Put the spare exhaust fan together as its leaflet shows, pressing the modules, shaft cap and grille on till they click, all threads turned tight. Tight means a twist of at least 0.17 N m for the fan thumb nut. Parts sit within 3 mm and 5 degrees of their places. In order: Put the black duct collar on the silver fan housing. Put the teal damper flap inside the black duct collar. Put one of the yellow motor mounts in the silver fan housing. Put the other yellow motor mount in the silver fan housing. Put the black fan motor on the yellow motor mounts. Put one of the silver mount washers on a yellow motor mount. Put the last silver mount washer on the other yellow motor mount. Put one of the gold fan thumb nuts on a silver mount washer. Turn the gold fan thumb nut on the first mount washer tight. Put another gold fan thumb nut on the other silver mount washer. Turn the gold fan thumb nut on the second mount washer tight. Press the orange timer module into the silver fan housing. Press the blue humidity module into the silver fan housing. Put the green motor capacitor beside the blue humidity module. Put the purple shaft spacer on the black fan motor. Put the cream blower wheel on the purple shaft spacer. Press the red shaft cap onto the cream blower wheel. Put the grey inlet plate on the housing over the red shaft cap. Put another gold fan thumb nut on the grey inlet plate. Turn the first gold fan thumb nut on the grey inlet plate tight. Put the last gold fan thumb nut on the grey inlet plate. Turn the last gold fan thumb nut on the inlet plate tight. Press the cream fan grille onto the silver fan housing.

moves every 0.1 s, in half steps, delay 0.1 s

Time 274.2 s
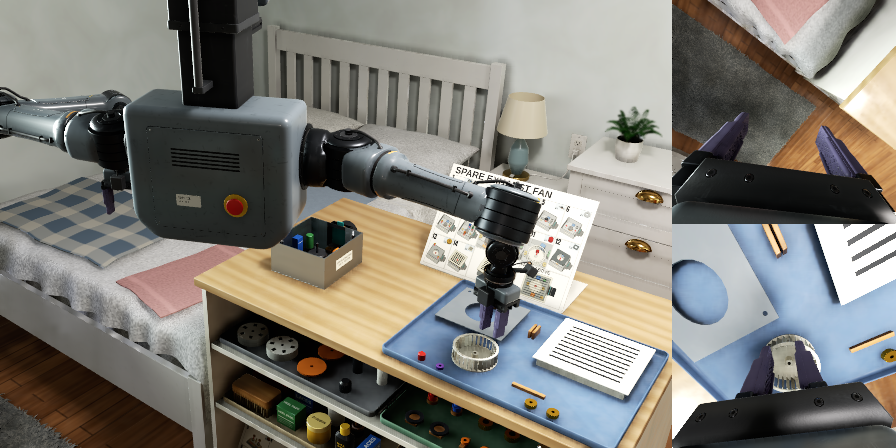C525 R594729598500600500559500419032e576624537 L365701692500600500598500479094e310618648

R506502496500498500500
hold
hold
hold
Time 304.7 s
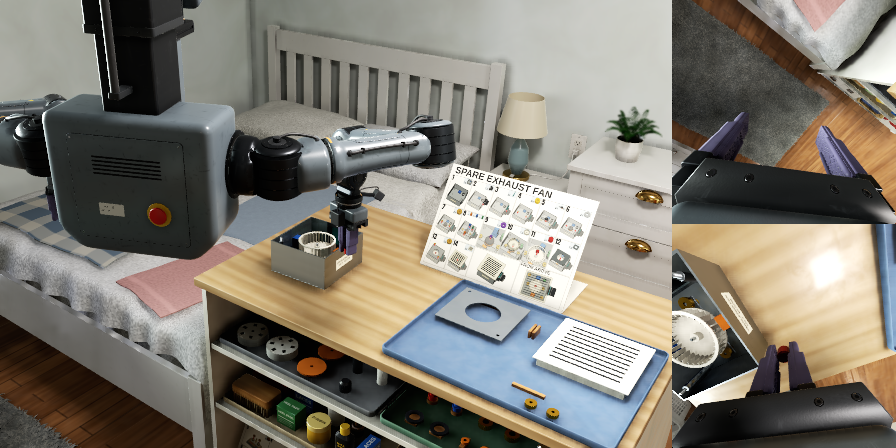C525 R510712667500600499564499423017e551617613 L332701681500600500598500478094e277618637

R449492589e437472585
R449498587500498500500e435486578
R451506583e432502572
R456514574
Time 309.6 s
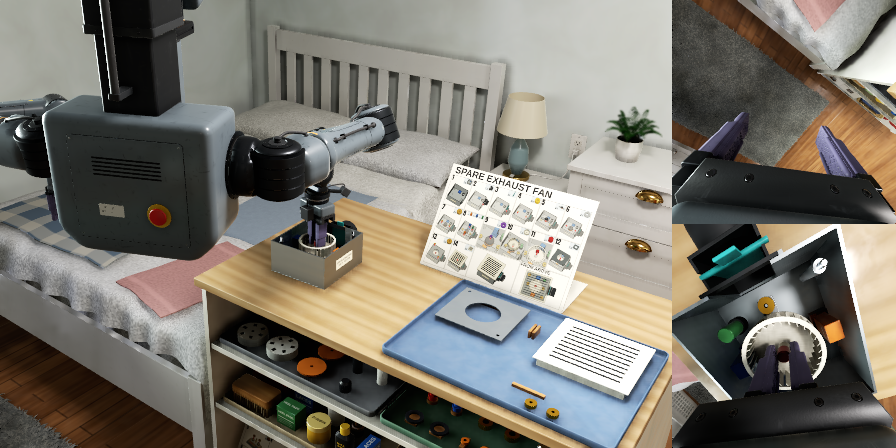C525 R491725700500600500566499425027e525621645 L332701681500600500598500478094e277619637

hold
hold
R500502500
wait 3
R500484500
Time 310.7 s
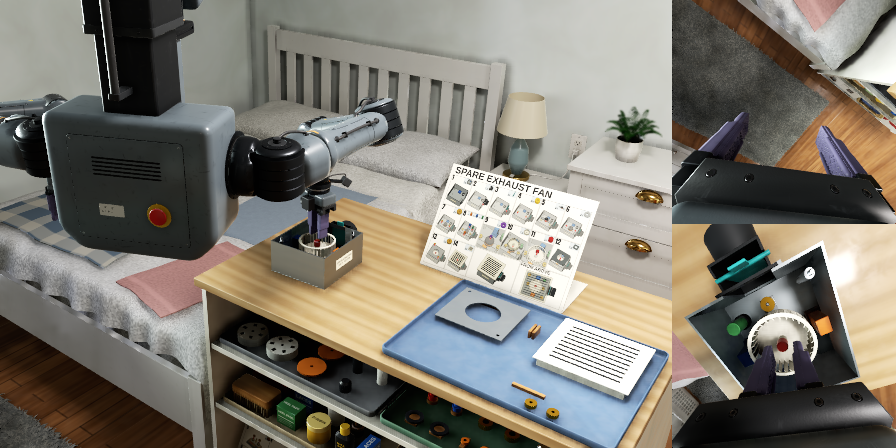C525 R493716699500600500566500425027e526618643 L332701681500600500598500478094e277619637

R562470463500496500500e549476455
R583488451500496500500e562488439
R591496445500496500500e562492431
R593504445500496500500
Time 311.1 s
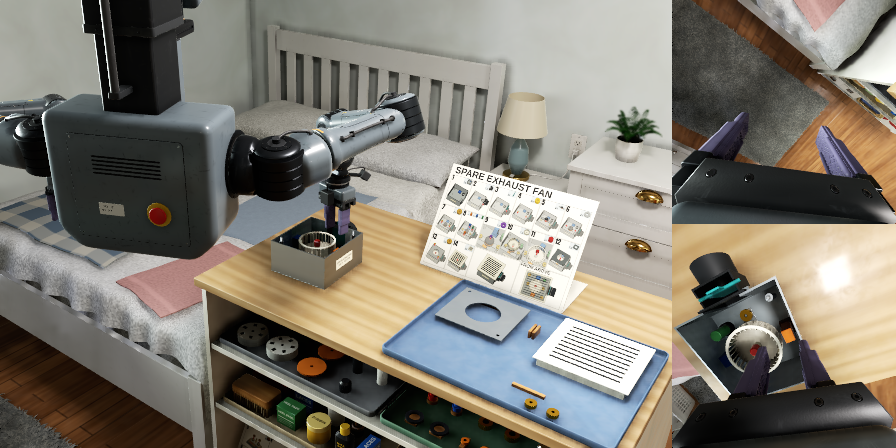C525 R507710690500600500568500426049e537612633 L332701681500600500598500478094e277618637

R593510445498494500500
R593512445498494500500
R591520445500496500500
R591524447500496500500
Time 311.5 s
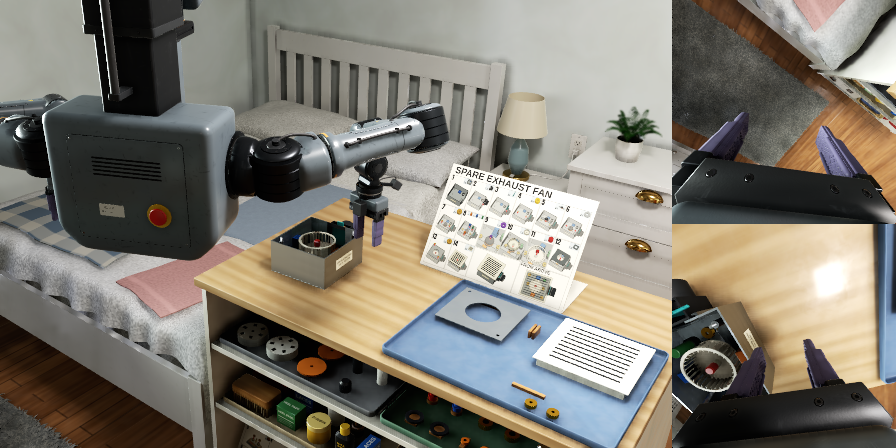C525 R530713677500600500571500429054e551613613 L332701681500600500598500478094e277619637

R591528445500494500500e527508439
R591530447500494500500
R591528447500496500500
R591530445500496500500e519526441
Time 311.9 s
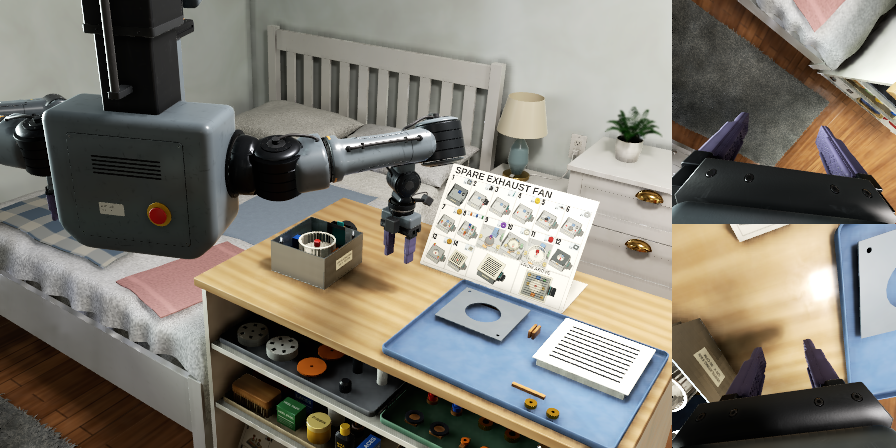C525 R550719665500600500574500432054e556616600 L332701681500600500598500478094e277618637

R589530445500494500500
R591530445500494498500
R591528449500496498500
R591528447500496500500
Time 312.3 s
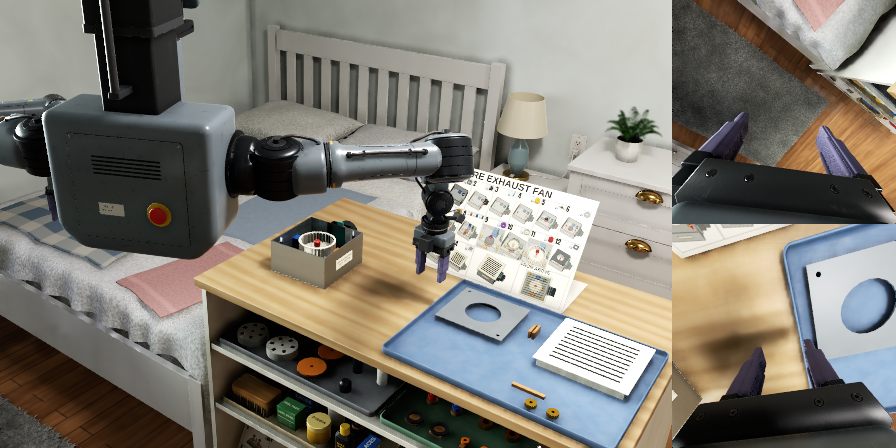C525 R568725654500600500576500435054e558619591 L332701681500600500598500478094e277618637

R589528447500496500500
R589528445500496500500
R587528449500494498500
R572522458
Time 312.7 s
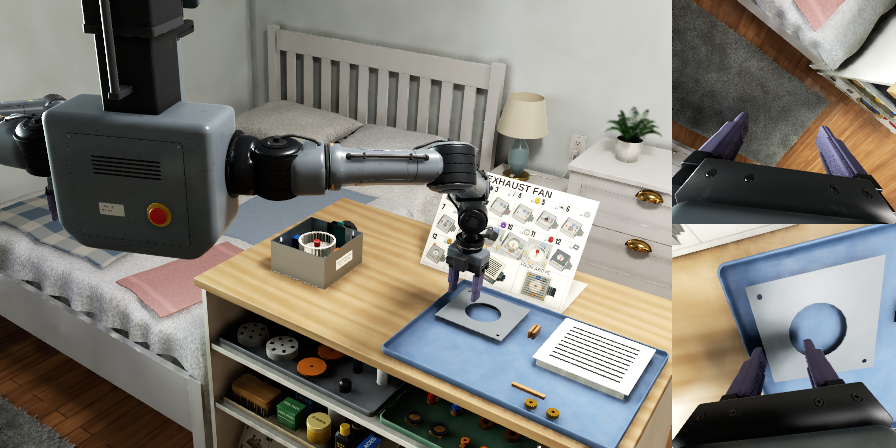C525 R587731642499600500578500438054e559622586 L332701681500600500598500478094e277618637

R550516471500498500500e498518498
R525508485500498500500
hold
hold
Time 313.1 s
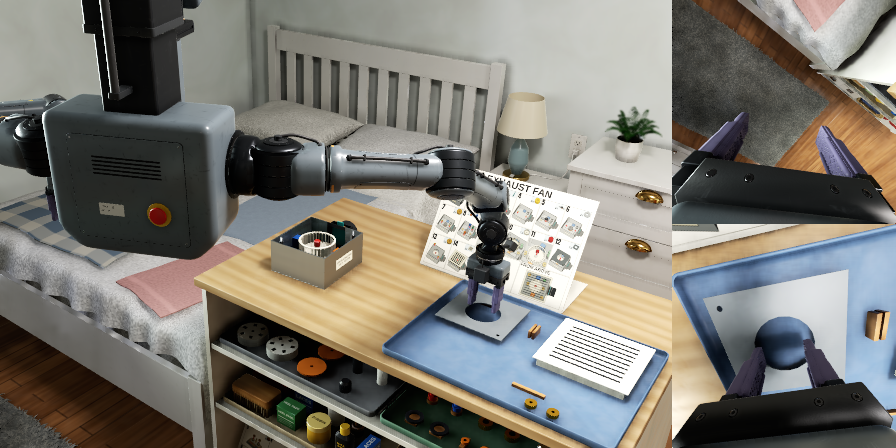C525 R596734636500600500580500439054e559625586 L332701681500600500598500478094e277618637

R500500500
R500502500
R500512500
R500520500
R500526498
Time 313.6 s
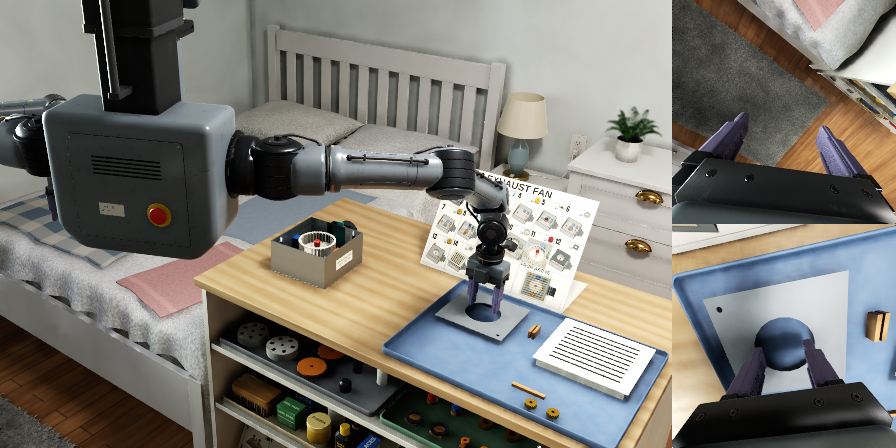C525 R596735636500600500580500439054e559625586 L332701681500600500598500478094e277618637

R500526498502502500528
R500518500
hold
hold
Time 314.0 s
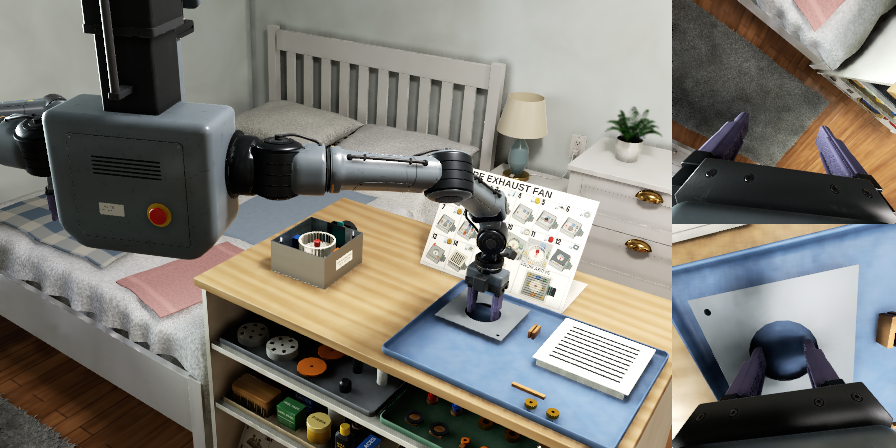C525 R596740636500600500579500439054e558628588 L332701681500600500598500478094e277618637

R502500500
hold
hold
hold
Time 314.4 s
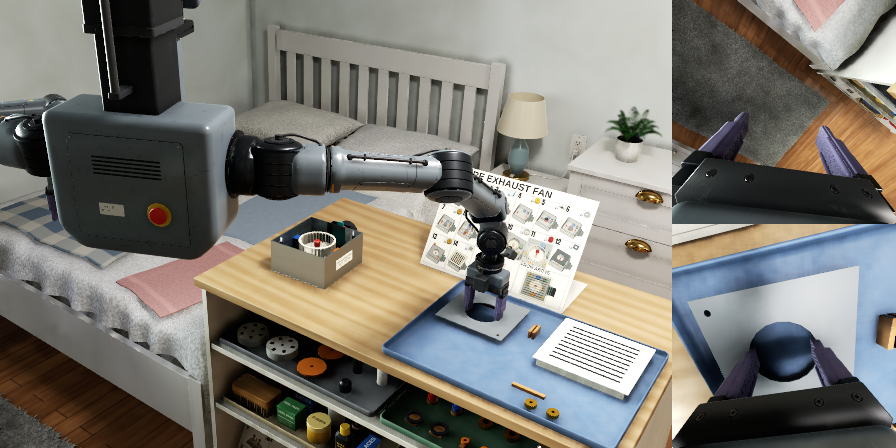C525 R597740636500600500579500439072e558628588 L332701681500600500598500478094e277618637

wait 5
R492476504500502500500
R479454511500508500500
R454452529500520500500
R429462544500530500500
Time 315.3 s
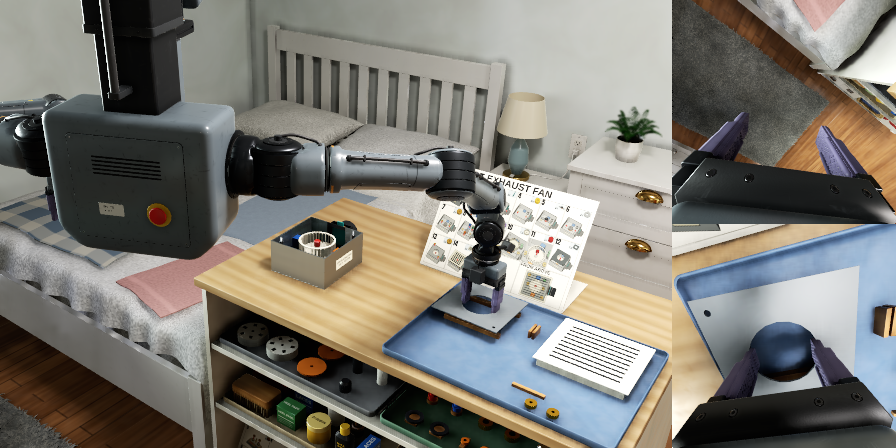C525 R593734638500600500576500435072e559626585 L332701681500600500598500478094e277618637

R415466551500532500500
R415466551500534500500
R417466551500536502500
R415466551500536502500
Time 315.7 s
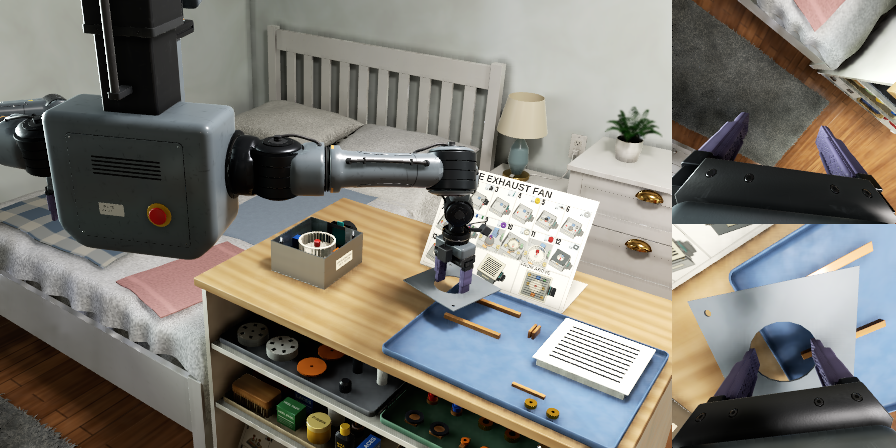C525 R575726649501600500557500418072e559623585 L332701681500600500598500478094e277618637

R415466551500534500500e496490534
R415466549500534500500e494488538
R415466551500534502500e491488546
R415466551500534502500
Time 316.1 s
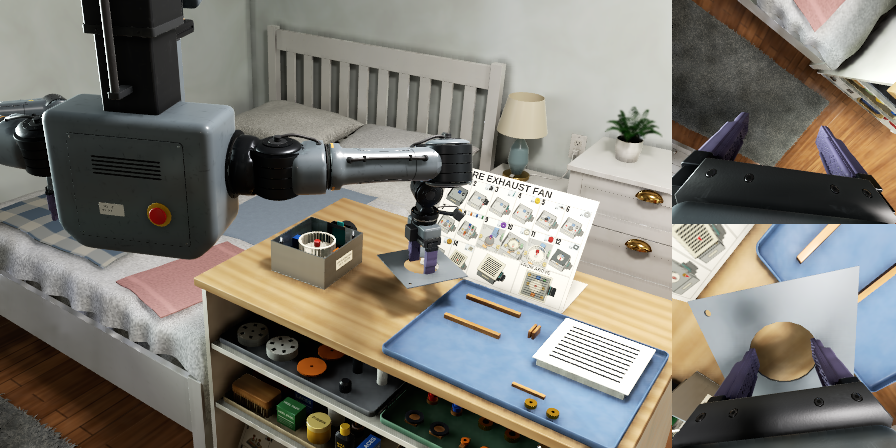C525 R557719660501600500533500406072e558622592 L332701681500600500598500478094e277618637

R415468551500536502500
R415472551500536500500
R413478551500534500500
R411486551500534502500e470480570 Le500500498
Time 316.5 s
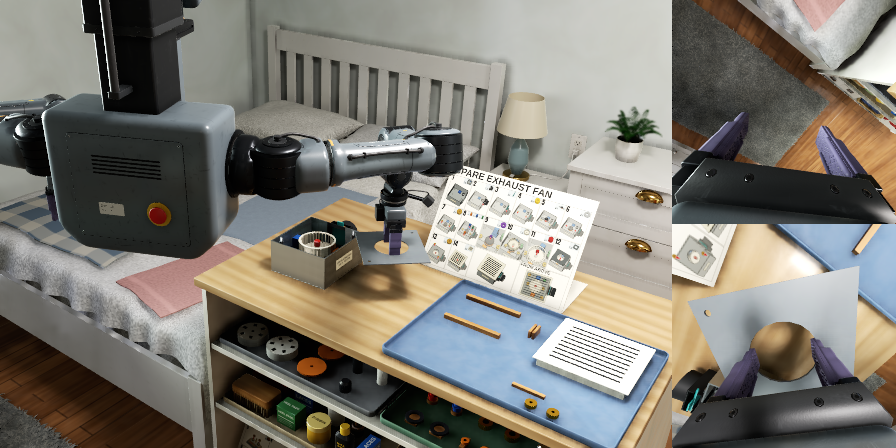C525 R536712673501600500503500400072e554620607 L332701681500600500598500478094e277618637

R411490553500534502500e460466578
R413492555500534500500e458476576
R411496553500536500500e454486574
R411498551500536500500e450488571
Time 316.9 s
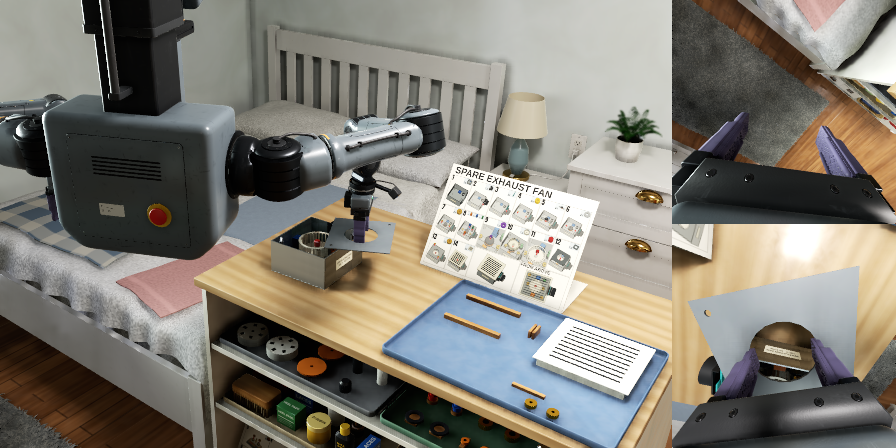C525 R519711684501600500480500402072e547616620 L332701681500600500598500478094e277619637

R411498555500534500500e444494571
R411502553500534502500e436504569
R413502551500534502500e432494564
R421508546500530500500e435496556
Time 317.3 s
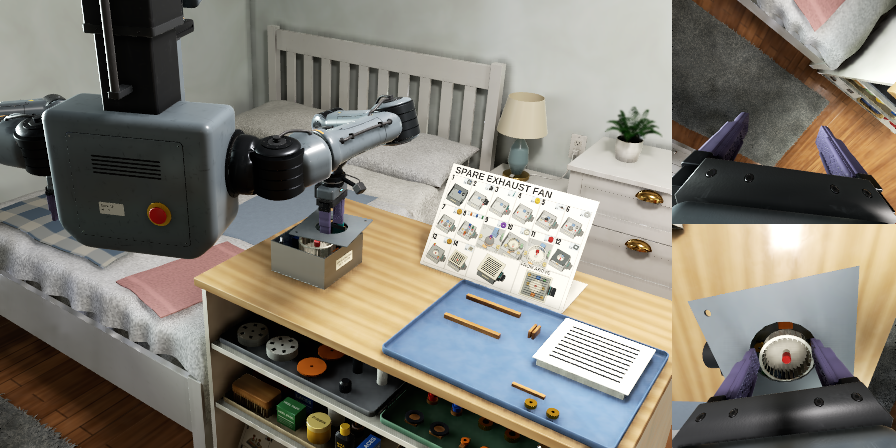C525 R497711697500600499452500412072e531614639 L332701681500600500598500478094e277618637

R448522531502520500500
R475534515500510500500
R494526504
hold
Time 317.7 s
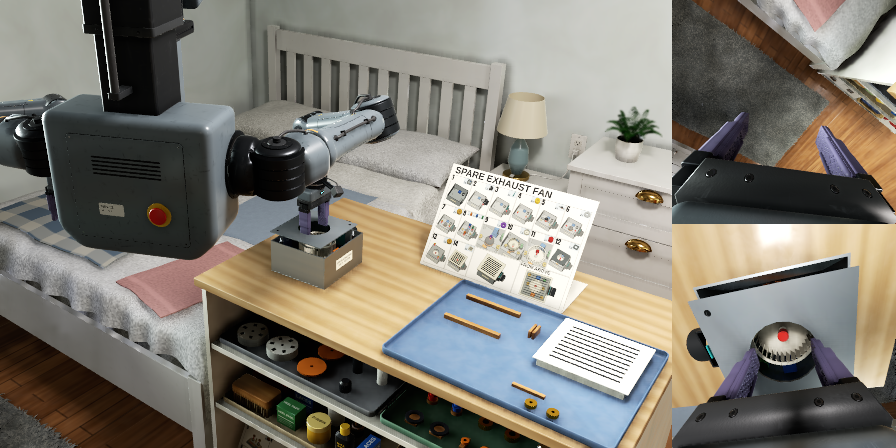C525 R489716702500600499443500418072e524616645 L332701681500600500598500478094e277618637

R502500500502500500500
hold
hold
hold
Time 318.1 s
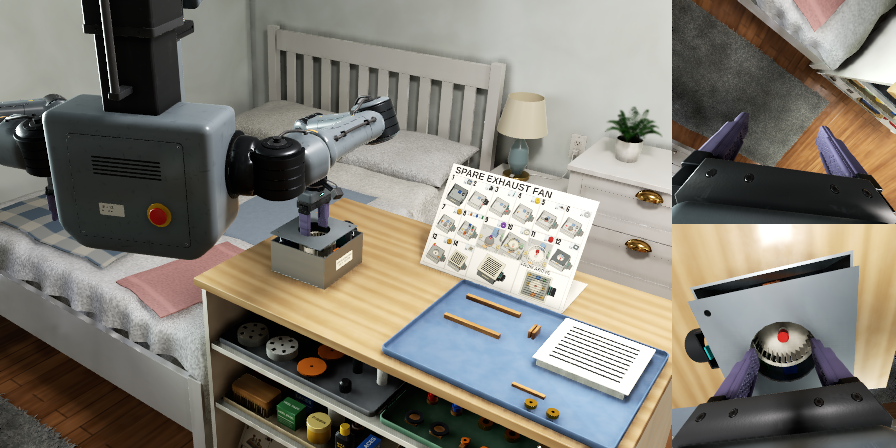C525 R489716702500600500443500418072e524617645 L332701681500600500598500478094e277618637

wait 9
R502502500
R504504498
R506504496
R506504494
R506506494
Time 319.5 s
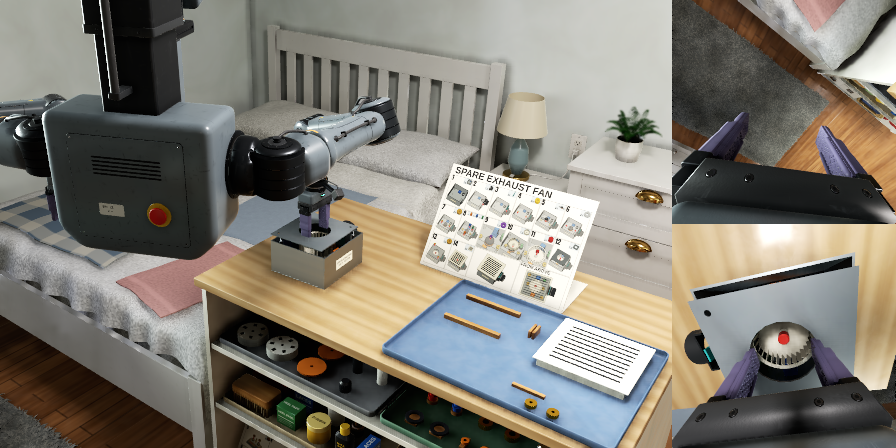C525 R490717701500600500443500418072e525618644 L332701681500600500598500478094e277618637

R506506494500498500500
R506506496
R504506498
R502506500
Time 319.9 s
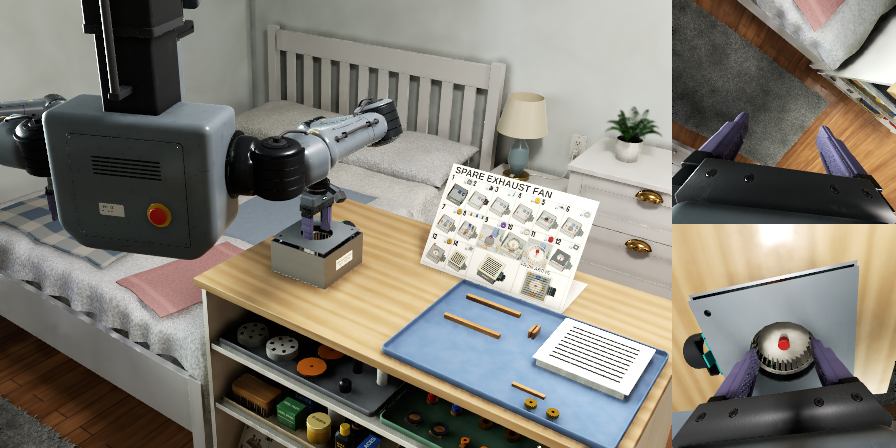C525 R491719700500600500444500417072e526618643 L332701681500600500598500478094e277618637

hold
R500502500
hold
hold
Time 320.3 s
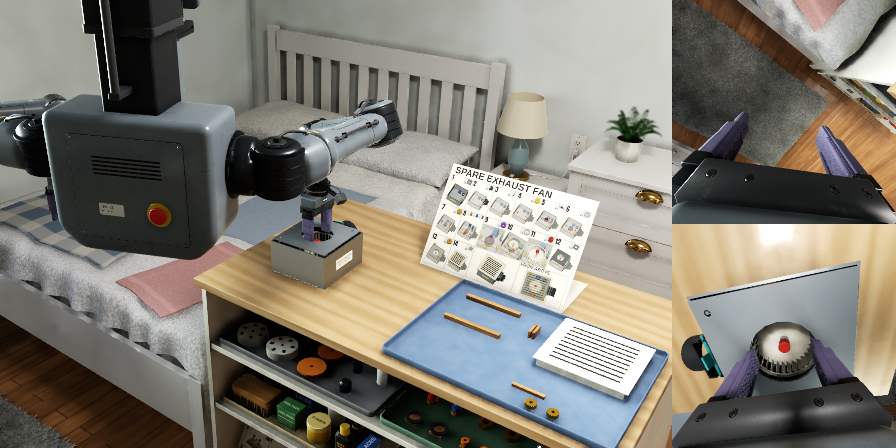C525 R492720700500600500444500417072e526619643 L332701681500600500598500478094e277618637

hold
R500500500
R500502500
R500508500
R500510500
R500508500
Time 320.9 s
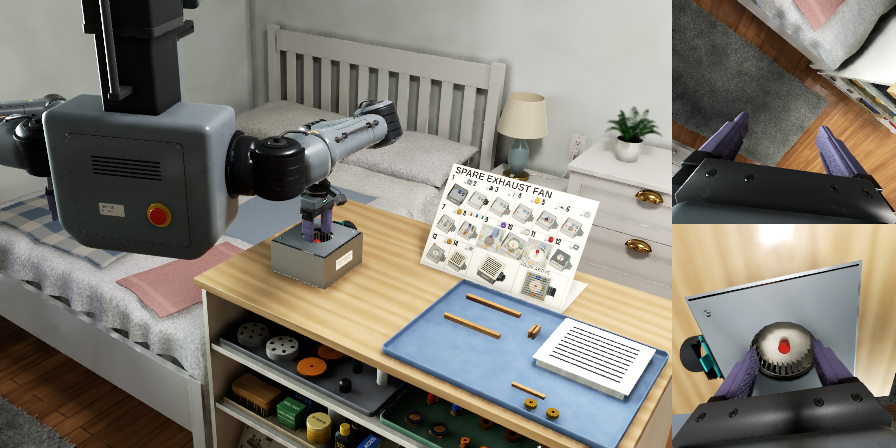C525 R492721700500600500444500417072e526619644 L332701681500600500598500478094e277618637

R500506500
hold
hold
R500502500500500500490
R500502500500500500490
R500502500500500500490
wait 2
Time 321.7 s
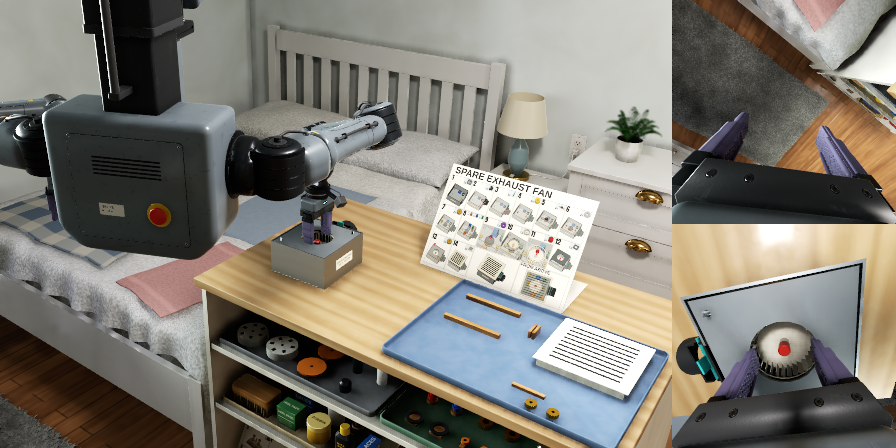C525 R492722700500600500444500417072e526620644 L332701681500600500598500478094e277618637

hold
R500502500500500500490
R500500500500500500496
hold
hold
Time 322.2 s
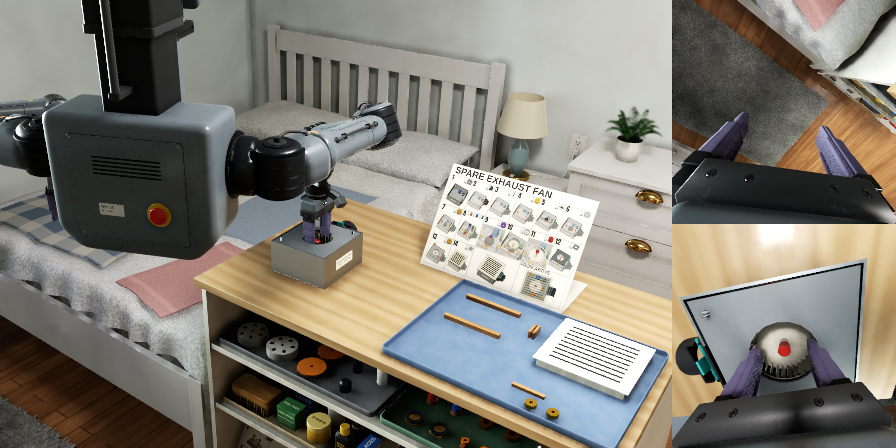C525 R492722700500600500444500417062e526620644 L332701681500600500598500478094e277618637

hold
hold
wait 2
R500480500
R502460498
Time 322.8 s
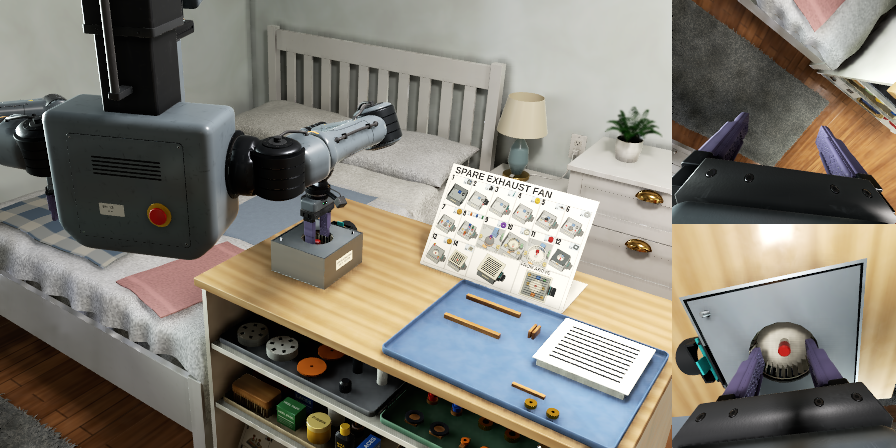C525 R492722700501600500444500417058e526619644 L332701681500600500598500478094e277618637

R513448487500496500500
R524450471500490500476
R541468446500480500500e551470453
R556488427498472500500e562476437
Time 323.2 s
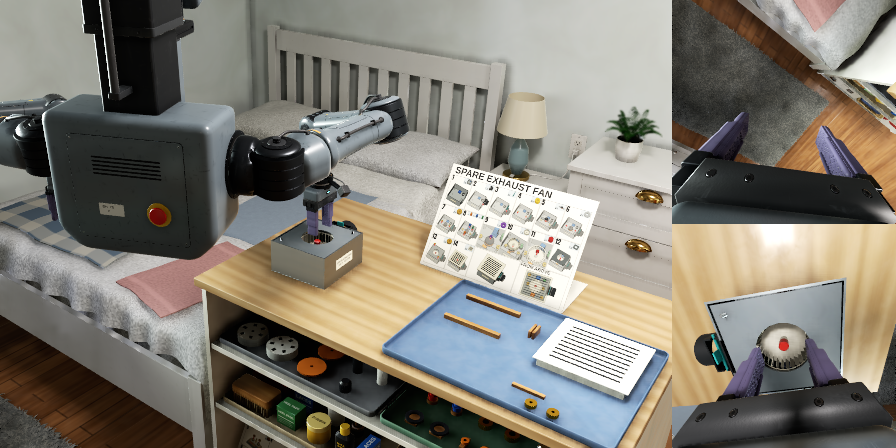C525 R494712697501600500447501415058e531615640 L332701681500600500598500478094e277618637

R565498418498470500500
R567500418498470500500
R565502418500470500500
R565506418500470500500
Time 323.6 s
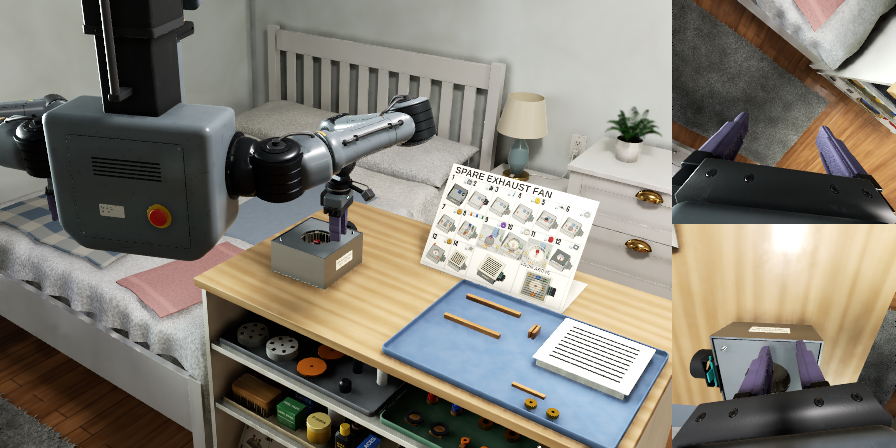C525 R509710677500600500470500405034e547612619 L332701681500600500598500478094e277619637

R565510418498470500500
R567512418498470500500e539504410
R565514418500470500500
R565516418500470500500
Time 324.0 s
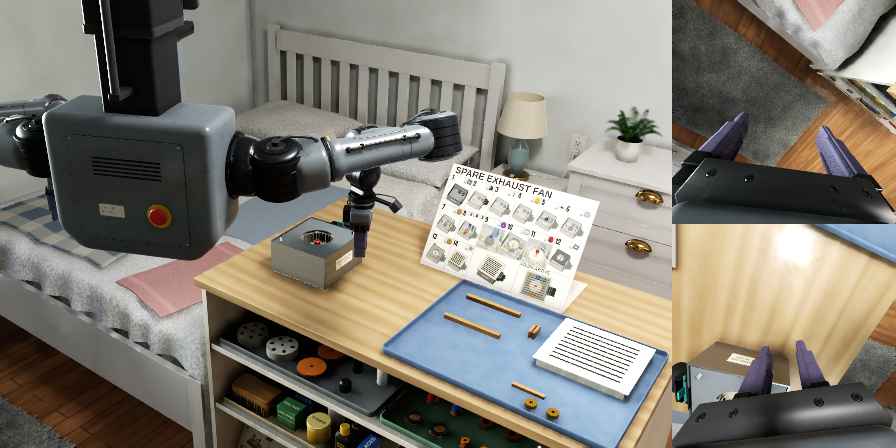C525 R522712661500600500490500401034e555613604 L332701681500600500598500478094e277618637

R565518416498468500500
R565516418500468500500
R565518418500470500500
R565518418500470500500
